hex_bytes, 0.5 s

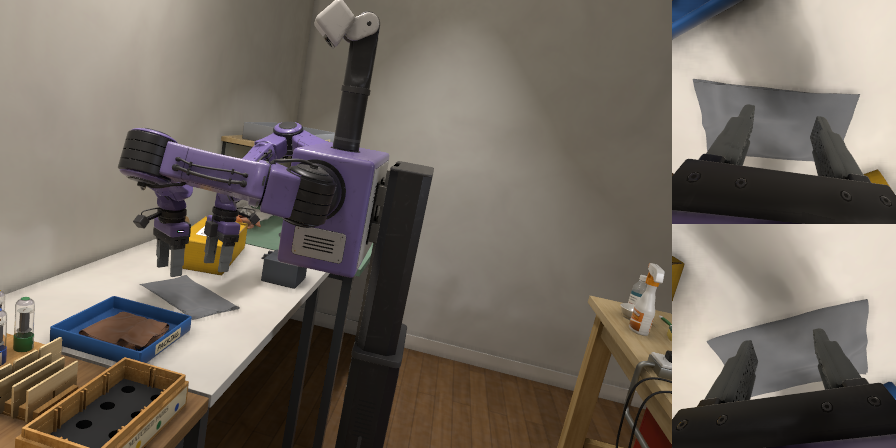R -250 468 1384, -4 100 -3, 69 0 -72, 62. L -349 466 1290, 4 100 3, -69 1 72, 63. Base. Camera 554, 4 22 98, 99 -17 0

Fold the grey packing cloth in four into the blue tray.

7B080791A7FA80078C5637D27BE91B7ED80877D557800800800
